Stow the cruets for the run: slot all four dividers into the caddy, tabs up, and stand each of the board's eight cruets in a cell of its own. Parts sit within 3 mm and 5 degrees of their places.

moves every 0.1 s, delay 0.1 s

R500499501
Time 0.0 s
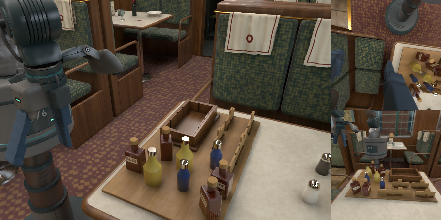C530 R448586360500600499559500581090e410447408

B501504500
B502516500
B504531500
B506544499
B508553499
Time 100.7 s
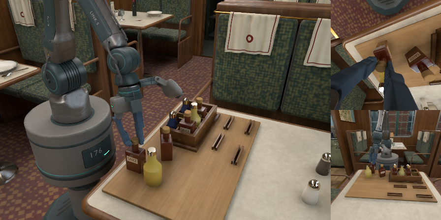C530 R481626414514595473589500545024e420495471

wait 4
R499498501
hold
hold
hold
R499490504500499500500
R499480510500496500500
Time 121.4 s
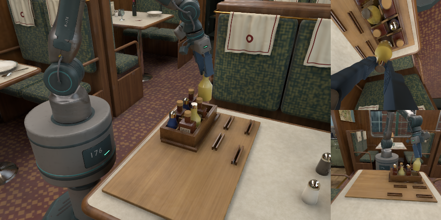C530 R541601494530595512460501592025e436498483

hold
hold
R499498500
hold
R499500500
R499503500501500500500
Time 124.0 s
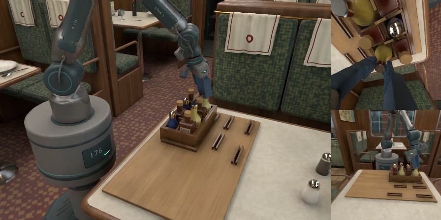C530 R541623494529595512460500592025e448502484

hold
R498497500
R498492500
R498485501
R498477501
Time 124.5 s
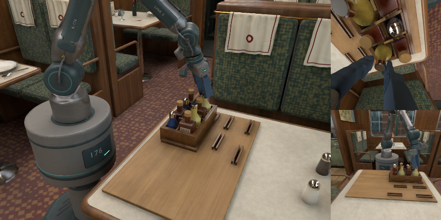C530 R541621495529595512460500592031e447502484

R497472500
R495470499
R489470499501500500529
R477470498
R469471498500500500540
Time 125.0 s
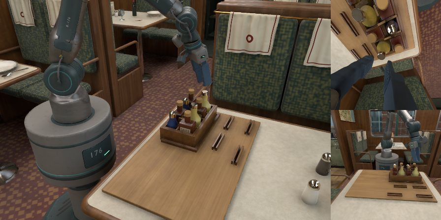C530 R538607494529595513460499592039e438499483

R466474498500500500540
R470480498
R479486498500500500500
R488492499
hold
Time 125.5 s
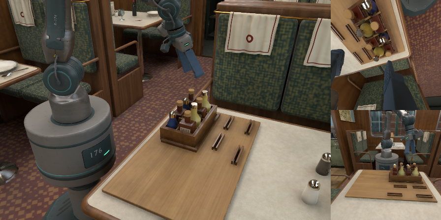C530 R524597493530595513460500592090e420494482

hold
hold
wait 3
R498498500
hold
R498498499
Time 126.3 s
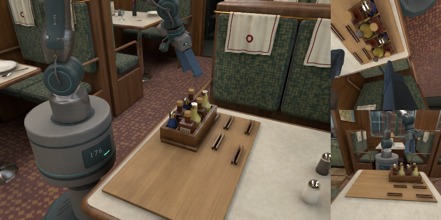C530 R523596493529595513460500592090e419494482

hold
hold
hold
hold
hold
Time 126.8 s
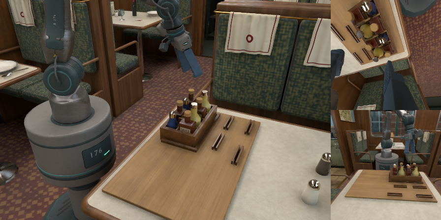C530 R523596493529595513460500592090e418494482

hold
hold
hold
hold
hold
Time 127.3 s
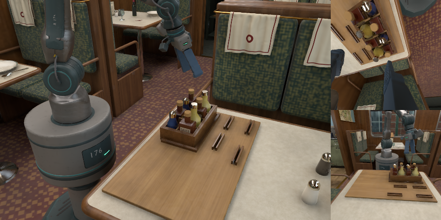C530 R523596493529595513460500592090e418494482

done
